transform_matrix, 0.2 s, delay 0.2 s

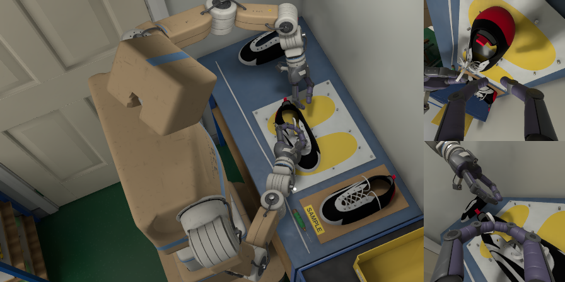R 401 81 120, 59 77 -22, 63 -62 -46, 0, tips 0 -7 131, 0 5 132. L 467 140 127, -3 -57 -82, 81 46 -35, 21, tips 0 19 146, 0 -18 146. Base. Camera 51 -580 1660, 5 43 -90, 92 -37 -12
right matrix: 0.496 0.633 0.595 0.401 -0.136 -0.619 0.773 0.081 0.858 -0.464 -0.221 0.120; gripper: 0.000; thumb: 0.000 -0.007 0.131; index: 0.000 0.005 0.132
left matrix: -0.583 0.812 -0.035 0.467 0.680 0.464 -0.568 0.140 -0.445 -0.355 -0.822 0.127; gripper: 0.021; thumb: 0.000 0.019 0.146; index: 0.000 -0.018 0.146
base: 0.000 0.000 0.000

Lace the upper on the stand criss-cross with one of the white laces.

right matrix: 0.105 0.795 0.598 0.388 0.131 -0.607 0.784 0.080 0.986 -0.004 -0.168 0.119; thumb: 0.000 -0.001 0.127; index: 0.000 -0.006 0.125
left thumb: 0.000 0.019 0.145; index: 0.000 -0.019 0.146
